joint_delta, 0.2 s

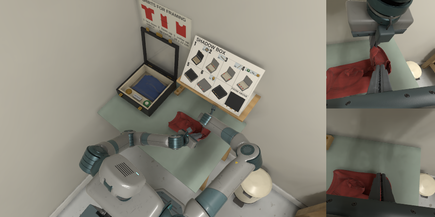R joints 90 14 -117 87 -116 52 -92, 723 -10 137, 41 11 -91, 2 -99 -11, 4. L joints 32 16 -57 119 3 -89 57, 601 -9 152, 69 -20 -69, -16 -98 12, 2. Torso joints 824. Base. Camera 61 -284 1565, 35 36 -87, 61 -79 -9

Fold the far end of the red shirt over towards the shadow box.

R499471510486501507511497 L490559532537552540486499 B500500500
